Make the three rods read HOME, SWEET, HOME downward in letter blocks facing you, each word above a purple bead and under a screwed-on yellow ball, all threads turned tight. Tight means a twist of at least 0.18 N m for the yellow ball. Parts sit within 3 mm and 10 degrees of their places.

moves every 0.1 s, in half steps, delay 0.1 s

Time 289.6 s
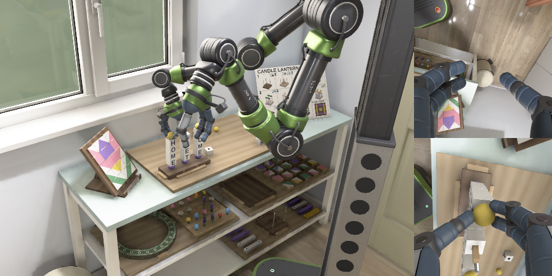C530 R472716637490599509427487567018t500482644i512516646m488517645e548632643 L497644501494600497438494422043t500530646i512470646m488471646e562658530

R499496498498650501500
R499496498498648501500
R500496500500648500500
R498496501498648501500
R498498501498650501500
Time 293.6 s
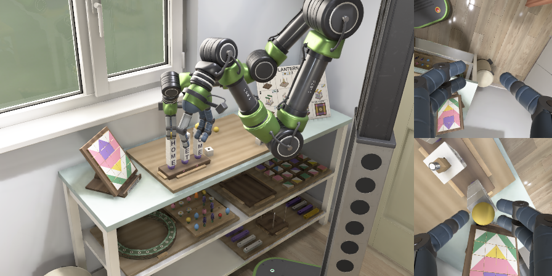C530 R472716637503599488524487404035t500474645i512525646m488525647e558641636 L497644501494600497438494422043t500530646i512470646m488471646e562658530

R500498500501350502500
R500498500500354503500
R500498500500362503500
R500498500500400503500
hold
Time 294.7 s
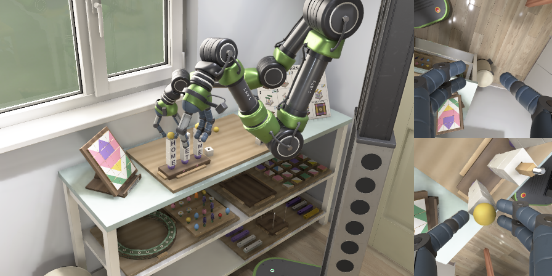C530 R471716637512599499599488490035t500474645i512525646m488525647e568648640 L497644501494600497438494422043t500530646i512470646m488471646e562658530

R503498500500528500500t500504500
R503498503500550500500t500504500i500495500m500495500
R504498505500586500500t500504500i500496500m500496500
R507498505500618500500t500503499i500498499m500497499
R507498505500638500500t500512496i500491497m500491497
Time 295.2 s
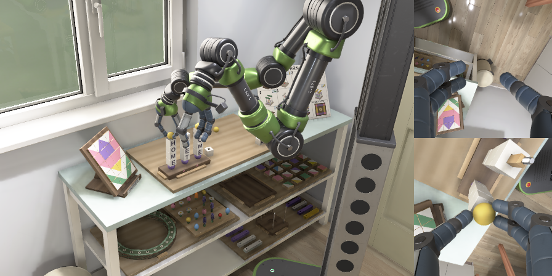C530 R472716637512599495593487464023t500479645i512519646m488519647e567648639 L497644501494600497438494422043t500530646i512470646m488471646e562658530

R505498503500648500500t500520491i500486494m500484494
R505498503500650500500t500523489i500484494m500482493
R505496503503650500500t500521490
R506496501503650500500t500521491i500484494m500482493
R506496501502650499500i500483494m500481493
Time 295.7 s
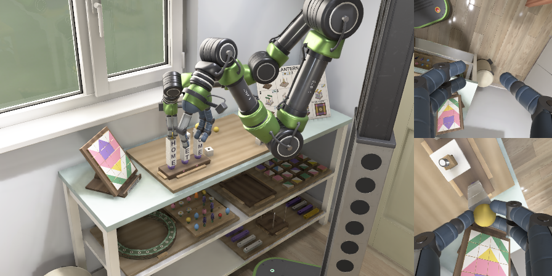C530 R472716638502599487513487402018t500482644i512517645m488518646e559642636 L497644501494600497438494422043t500530646i512470646m488471646e562658530

R506496498500650500500t500521490
R506496498499648498500
R505496496500648497500
R505496496499650498500t500521491i500485495m500483493
R505496496499650498500
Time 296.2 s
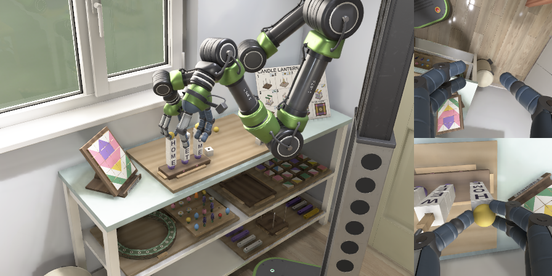C530 R473716637489599493418487444018t500482644i512516645m488517646e546630637 L497644501493600497438494422043t500530646i512470646m488471646e562658530

R505496496500650500500
R502496496499650498500t500519492i500486495m500483494
R502496496497650500500
R500496497497650503500
R500498497497650503500t500518492i500487495m500484494
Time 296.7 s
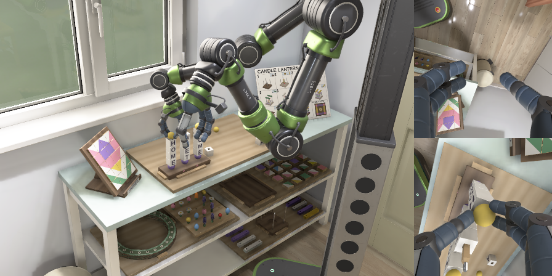C530 R473716637490599507413487549018t500482644i512516646m488518646e545630642 L497644501494600497438494422043t500530646i512470646m488471646e562658530

R500498497498652501500
R499498498497652503500t500517493i500488496m500485494
R499498498497652503500
R497498500497650503500
R497498503498650504500
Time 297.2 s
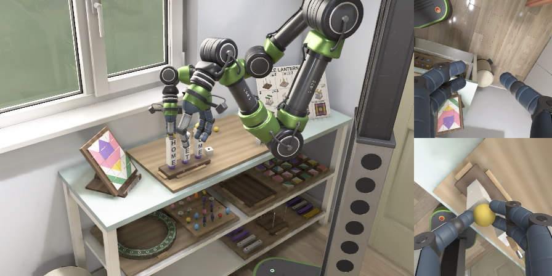C530 R472716636502599514505486599018t500482644i512516646m488518646e557641644 L497644501494600497438494422043t500530646i512470646m488471646e562658530

R497498503500650503500
R498498501501648504500
R498498501499642506500
R498498501499602506500
hold
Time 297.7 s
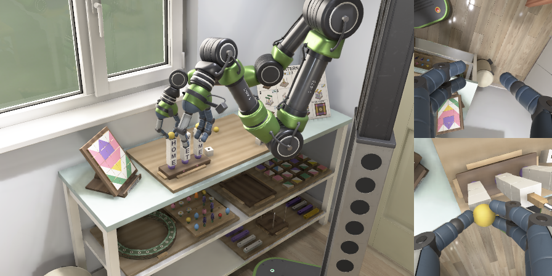C530 R472716637513599505590485540018t500482644i512516646m488518646e567647642 L497644501494600497438494422043t500530646i512470646m488471646e562658530

R498496501500518503500
hold
hold
Rt500516494
R500496500500496503500t500508497i500494498m500493497
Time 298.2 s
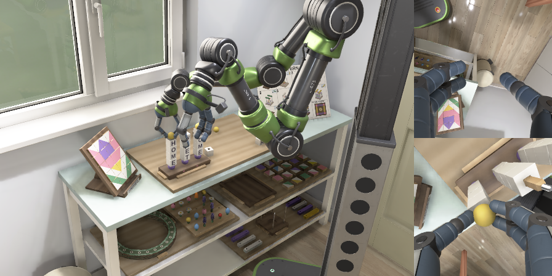C530 R472716637513599502598487517018t500482644i512516646m488518646e568648641 L497644501494600497438494422043t500530646i512470646m488471646e562658530

R502496499498490501500t500499500i500500501m500500501
R502496499498472501500t500498500i500502500m500501500
R502496499500452500500t500497500i500502500m500502500
R504500499500414500500t500497500i500503499m500503499
R506500498500382500500t500497500i500503500m500504500
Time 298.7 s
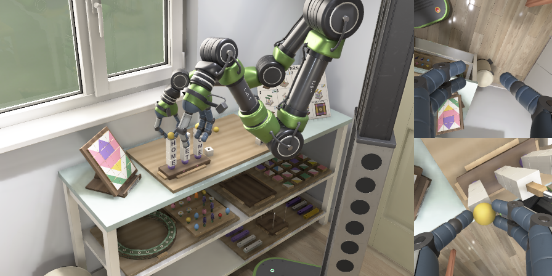C530 R472716637512599504593487535024t500479644i512520646m488520647e568648641 L497644501493600497438494422043t500530646i512470646m488471646e562658530

R506500498498360501500i500503500m500504500
R506498498498352501500t500498500i500504500
R504498499498352501500t500498501i500503500m500502500
R504498499498350501500t500498501
R506498501497350500500t500498501i500502500m500501500
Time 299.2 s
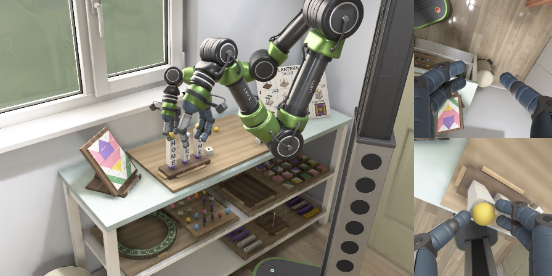C530 R472716636502599513517487598032t500475645i512524646m488524646e561643644 L497644501494600497438494422043t500530646i512470646m488471646e562658530

R507496502497350500500
R507496502499352498500
R507496502499352498500
R507496502499352498500
R507496505499350498500
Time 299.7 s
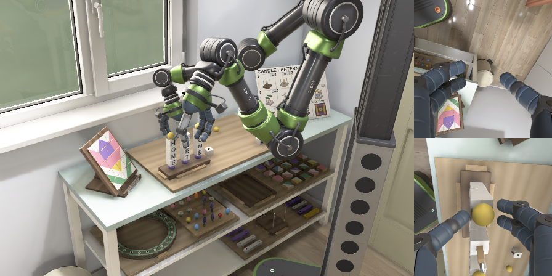C530 R473716637490599507420487559034t500474645i512525646m488525646e548632643 L497644501494600497438494422043t500530646i512470646m488471646e562658530

R505498503500350500500
R505498503500350500500
R504496505500352500500
R504496505500352500500
R502498506500352500500
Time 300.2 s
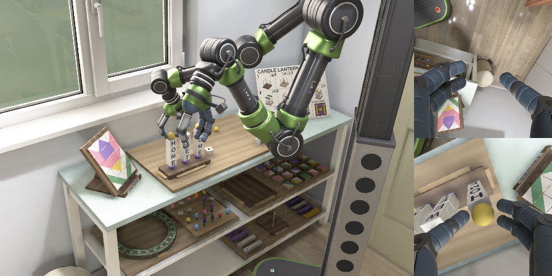C530 R472716637489599494412487454034t500474645i512525646m488525646e544628638 L497644501494600497438494422043t500530646i512470646m488471646e562658530

R501498504503350500500
R500498503503350500500
R500498503501350502500
R501498502500350500500
R501498502500352500500
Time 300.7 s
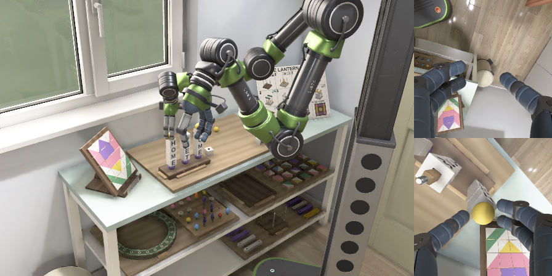C530 R472716637501599487502487401034t500474645i512525646m488525646e555639636 L497644501494600497438494422043t500530646i512470646m488471646e562658530

R500498500501352502500
R499500498500352503500
R499500498500352503500
R500498500500360503500
R501498502500400503500
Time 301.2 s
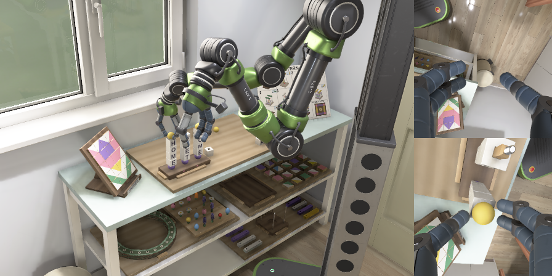C530 R472716637512599495590487458034t500474645i512525646m488525646e566647638 L497644501494600497438494422043t500530646i512470646m488471646e562658530

R501498502500446503500
hold
hold
hold
R503498500500506500500t500503500i500498500m500497500
R503498500500512500500t500505500i500496500m500495500
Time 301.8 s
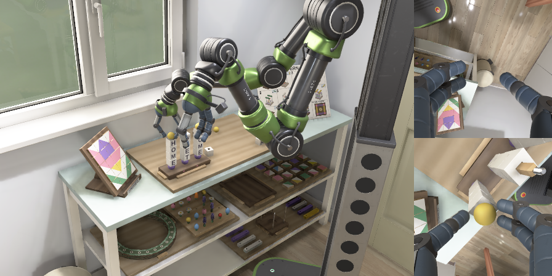C530 R471716637512599499599488490034t500474645i512525646m488525646e568648640 L497644501494600497438494422043t500530646i512470646m488471646e562658530

R504498502500528500500t500505500
R503498503500548500500t500505500i500496500m500495500
R505498503500584500500t500504500i500496500m500496500
R505498503500618500500i500496500
R507500505500640500500t500504499i500498500
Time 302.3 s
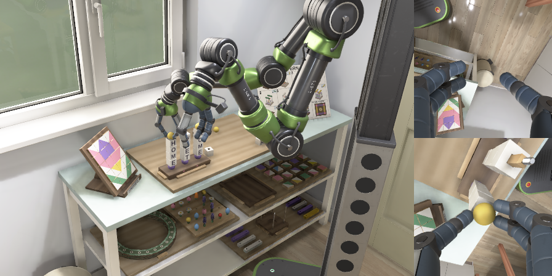C530 R472716637512599495593487465023t500480646i512521646m488520647e567648639 L497644501494600497438494422043t500530646i512470646m488471646e562658530

R507500505502648499500t500514495i500492498m500491497
R505498503502650499500t500522490i500486495m500484494
R507498502502650499500t500519491i500487495m500485494
R507498502503650500500t500517493m500485495
R506496501503648500500t500514494i500489496m500486495
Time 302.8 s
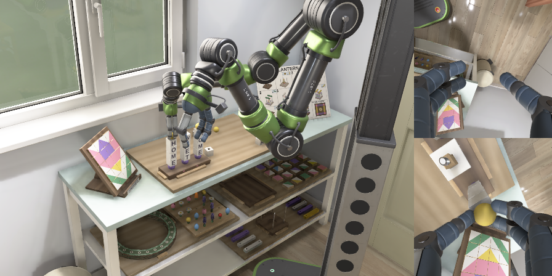C530 R472716637502599487513487402018t500483645i512518646m488518646e558641636 L497644501494600497438494422043t500530646i512470646m488471646e562658530

R504496499502648499500t500514495m500487496
R506496498500650500500i500490497
R506496498500650500500m500488496
R505496496500650500500i500491497m500489496
R505496496499650498500t500514495
